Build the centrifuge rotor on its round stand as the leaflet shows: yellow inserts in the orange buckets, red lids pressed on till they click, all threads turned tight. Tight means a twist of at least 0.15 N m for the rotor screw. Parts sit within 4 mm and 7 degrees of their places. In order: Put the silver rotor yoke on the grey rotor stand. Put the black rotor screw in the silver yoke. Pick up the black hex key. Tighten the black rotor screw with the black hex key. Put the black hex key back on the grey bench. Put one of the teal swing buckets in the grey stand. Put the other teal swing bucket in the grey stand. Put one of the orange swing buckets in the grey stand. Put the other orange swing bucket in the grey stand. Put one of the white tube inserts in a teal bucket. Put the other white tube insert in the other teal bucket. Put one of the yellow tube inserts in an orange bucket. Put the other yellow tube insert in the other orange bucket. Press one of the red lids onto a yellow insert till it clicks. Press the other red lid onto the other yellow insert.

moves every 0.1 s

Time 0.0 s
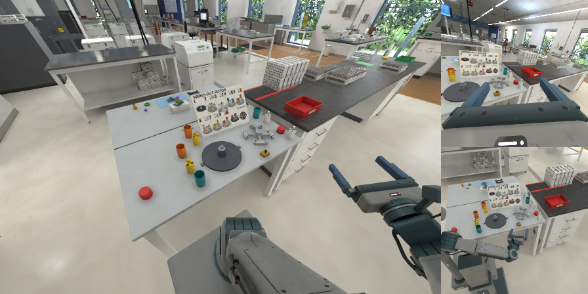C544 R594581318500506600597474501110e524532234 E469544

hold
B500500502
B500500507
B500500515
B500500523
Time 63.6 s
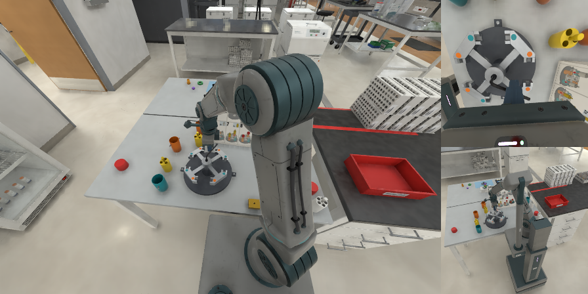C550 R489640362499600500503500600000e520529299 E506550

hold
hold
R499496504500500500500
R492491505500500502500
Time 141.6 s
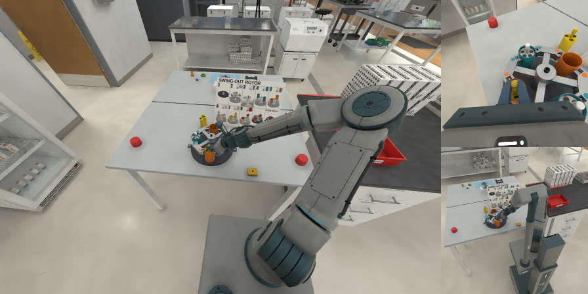C550 R485645370435567536548500588013e585551317 E506550

R501507499
hold
hold
R500502500499500500515
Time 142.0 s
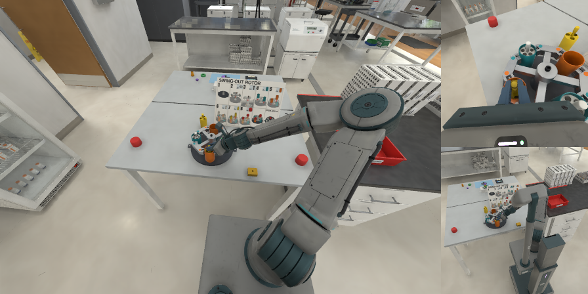C550 R485645370435567536548500588015e586553319 E506550

hold
R500500500
hold
hold
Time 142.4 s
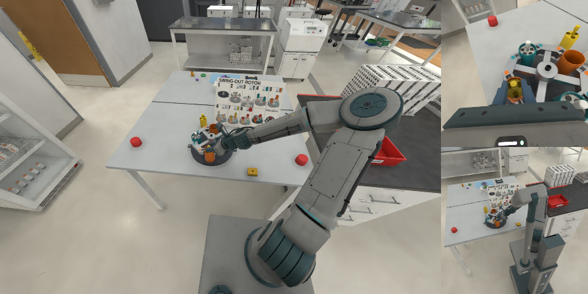C550 R485646370435567535548500588028e585553319 E506550

hold
R500491501500502499500
R500481504500504499500
R498471514500506499500
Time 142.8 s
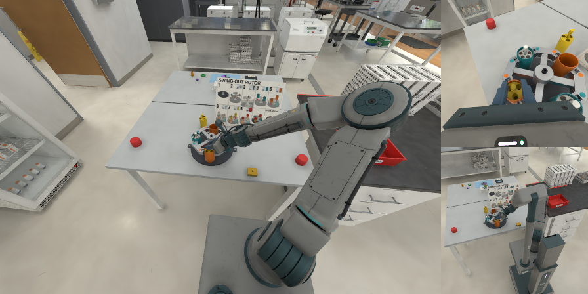C550 R485641371437568538551500586028e583548316 E506550

R496468526499508499500
R493476540499508499500
R491488549499508499500
R491498555499507499500
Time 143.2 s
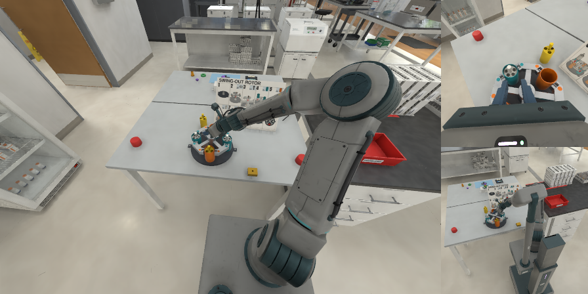C550 R482633389443569544561501579028e564537312 E506550

R491502555500506498510e457505521
R491504554500506498500
R492505555500506499500
R491505555500506499500
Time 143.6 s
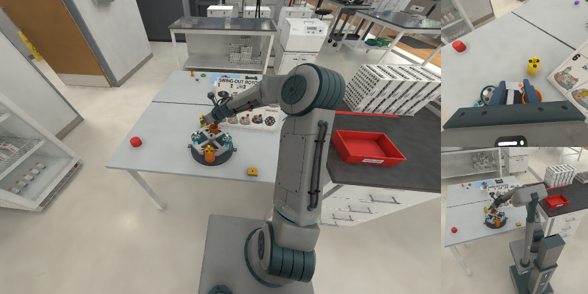C550 R478633412447570548567500574038e547541321 E506550

R491506554499506499500
R491506552499506499500
R492506548500506499500
R494507538500505499500
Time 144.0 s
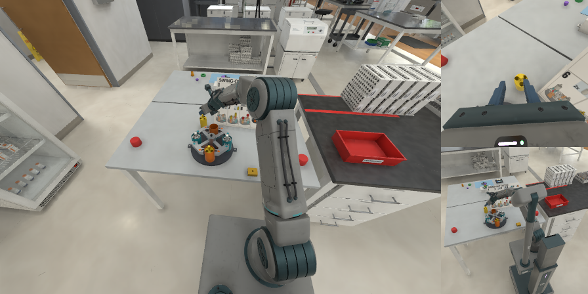C550 R475635433452572551573501568038e531550330 E506550

R497507525500504499500
R499505513500503499500
hold
hold
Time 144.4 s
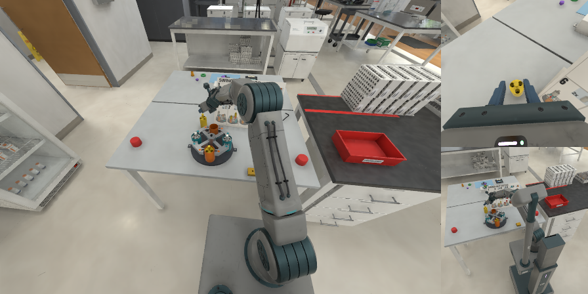C550 R474636438454572552575500566038e525555334 E506550

hold
hold
hold
R501501500
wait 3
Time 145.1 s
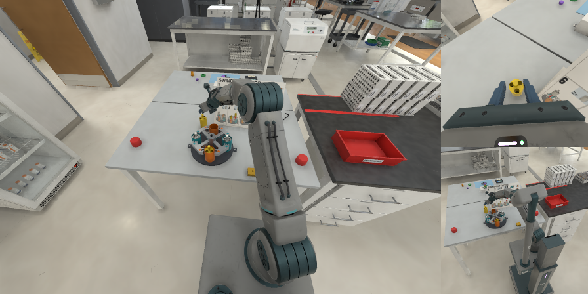C550 R474637438454572552575500566038e525555334 E506550

R499506503
R497513505
R495521507
R495524507
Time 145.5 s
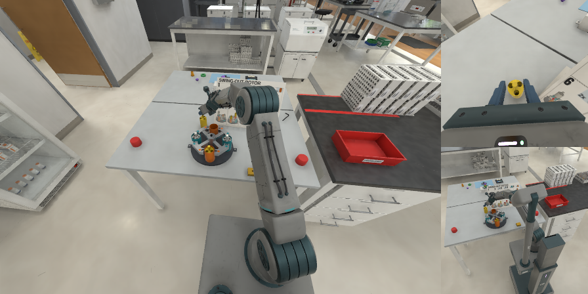C550 R473643441454572552575500566038e525559336 E506550

R496522506
R497517505
R498509502
hold
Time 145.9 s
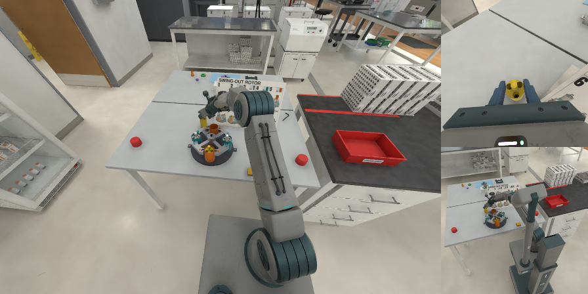C550 R472649442454572552575500566038e524564340 E506550

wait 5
R500499500
hold
hold
hold
R500500500500500500462
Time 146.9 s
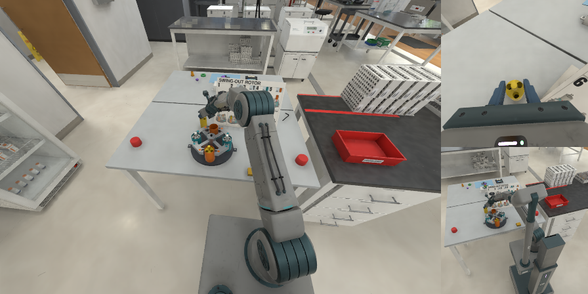C550 R472649442454572552575500566035e524564340 E506550

hold
hold
hold
R500495499
R500487499
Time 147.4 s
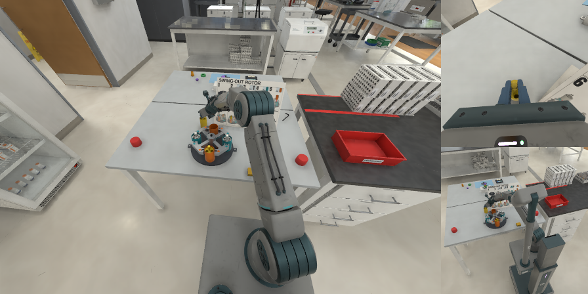C550 R472649442454572552575500566013e524564339 E506550

R501474498500501500500
R503461496500502500500e498478484
R509454490500503500500
R516454483500504500500
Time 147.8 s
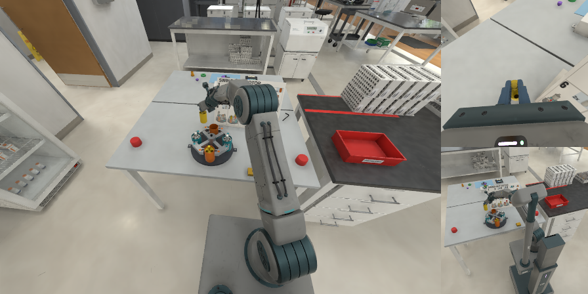C550 R473634440456572553577500564013e523555333 E506550

R523461475500505500500
R528471468500505500500
R534483463500504499500
R536492460500504499500
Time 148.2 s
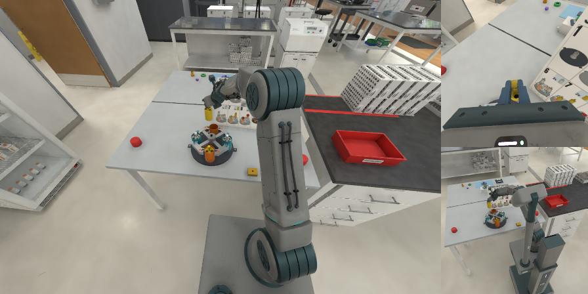C550 R485622427460572557581499558013e529540319 E506550

R535497460500504500500
R534499462500504500500
R529500468499504500500
R521502476499503500500
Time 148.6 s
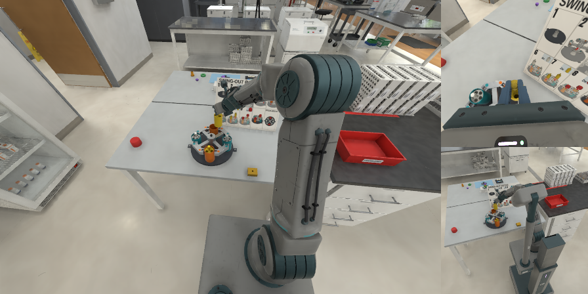C550 R498621412463572559585499553013e539531307 E506550

R512503486
R506502494500501499500
hold
hold
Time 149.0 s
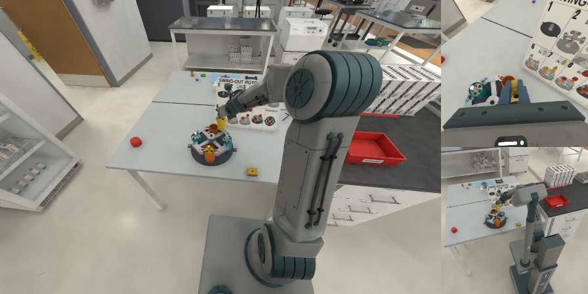C550 R501621408465572560586499552013e541529304 E506550

hold
R494500504
R485501508
R476503513
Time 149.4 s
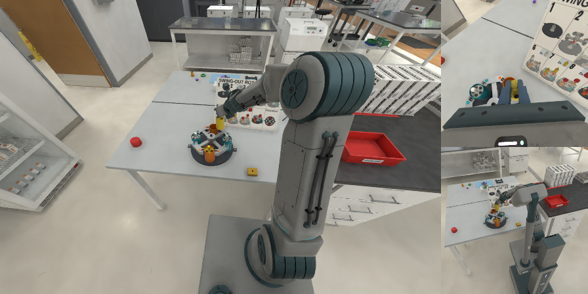C550 R498622409465572560586499552013e538530305 E506550

R473504515
R480507512500500501500
R490511506
R497515502
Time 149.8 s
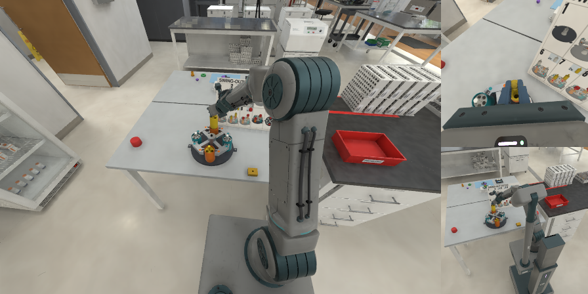C550 R490625414464572559585499552013e533533311 E506550

R500519501
R500525500
R501530500
R501531500
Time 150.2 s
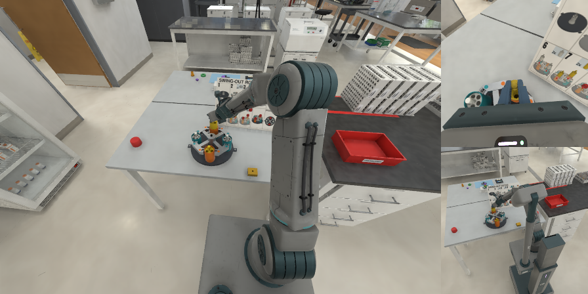C550 R490635414465572559585499552013e539538318 E506550

R501529500
R500522499
R500515499
R500507499
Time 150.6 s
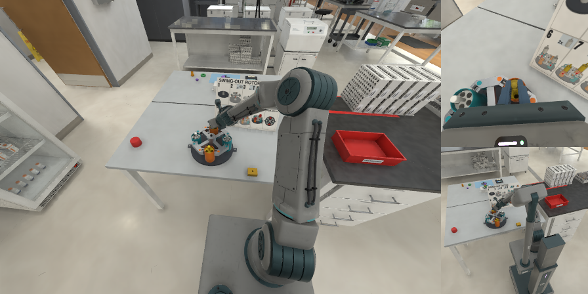C550 R490645414464572559585499552013e547544325 E506550

hold
hold
R500502500499501500515
hold
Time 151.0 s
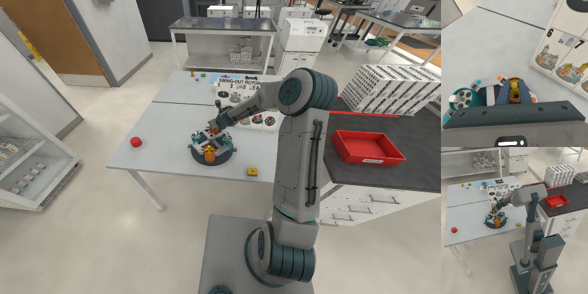C550 R490645414465572560586499552028e547545326 E506550

R500500500500500500500
hold
hold
hold
